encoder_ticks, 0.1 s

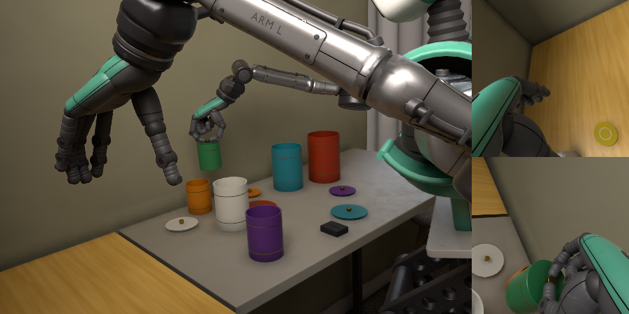R joints 85 37 -63 82 61 -71 25, 660 -148 210, 3 2 -100, 96 27 3, 1, tips 18 35 106, 18 57 108, 7 45 63, -10 43 56, -22 42 51. L joints 98 111 -58 112 101 -83 4, 356 496 346, -1 0 -100, -100 -1 1, 96, tips 15 12 123, 21 -106 124, 4 -106 125, -13 -107 122, -28 -104 102. Torso joints 222. Base. Camera 24 850 477, 47 -85 -26, -88 -46 -8
3019,2473,1328,2983,2741,1243,2332,1,18,35,106,18,57,108,7,45,63,-10,43,56,-22,42,51,3168,3316,1392,3321,3195,1101,2093,96,15,12,123,21,-106,124,4,-106,125,-13,-107,122,-28,-104,102,222,0,0,2048

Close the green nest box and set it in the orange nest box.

3036,2399,1298,2844,2689,1278,2362,0,20,50,98,22,43,99,7,45,63,-10,43,56,-22,42,51,3168,3317,1390,3322,3196,1102,2092,96,15,12,123,21,-106,124,4,-106,125,-13,-107,122,-28,-104,102,223,0,0,2048
